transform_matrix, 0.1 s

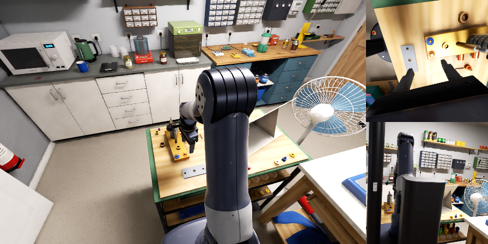R 490 -15 147, 0 0 -100, 98 20 0, 72. Base. Camera 22 132 759, 71 -19 -68, -25 -97 0
matrix: -0.197 0.980 -0.003 0.490 0.980 0.197 0.005 -0.015 0.005 -0.002 -1.000 0.147; gripper: 0.072
base: 0.000 0.000 0.000

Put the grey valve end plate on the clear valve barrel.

matrix: -0.111 0.994 -0.003 0.453 0.994 0.111 0.004 -0.024 0.005 -0.002 -1.000 0.113
